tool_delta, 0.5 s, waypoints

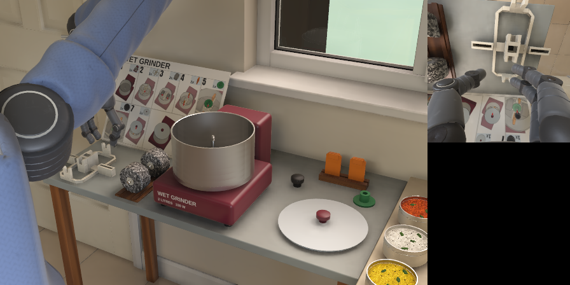R -353 777 1550, 1 100 -1, -87 1 50, 51, tips 0 -38 177, 15 36 178, -15 36 178. Base. Camera 867, -1 46 89, 100 2 0

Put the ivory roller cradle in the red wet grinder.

R550528502500499503501t500500500i500500500m500500500 B500500500
